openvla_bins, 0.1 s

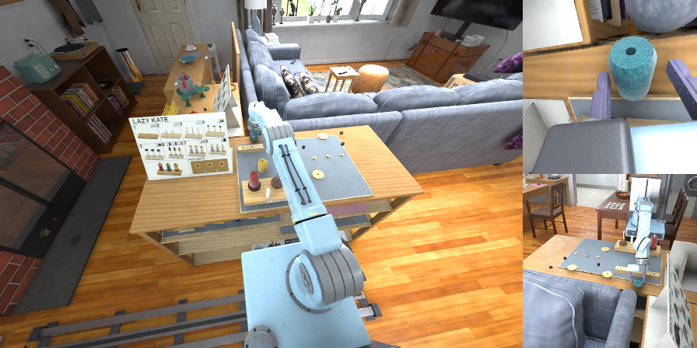R -61 -250 1031, -22 29 93, 97 -7 25, 59. Base. Head -10 52. Camera 716, 0 -62 -79

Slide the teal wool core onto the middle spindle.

128 131 131 128 128 128 210 128 128 128 128 128
